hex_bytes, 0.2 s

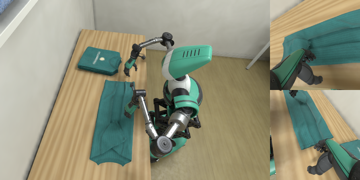R 93 1054 1010, 28 96 2, -75 23 -62, 66, tips 15 6 124, 21 88 126, 4 88 125, -13 88 122, -28 90 109. L 103 1034 620, 40 90 18, 83 -43 36, 66, tips 15 -6 124, 21 -87 125, 4 -87 125, -13 -88 121, -28 -90 109. Base. Camera 1134, 9 79 61, 99 -11 0

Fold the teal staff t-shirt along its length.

87687A80478F7CA61550380080080080080080080080080080080080080080080080080080080080080050C800800800800800800800800800800800800800800800800800800
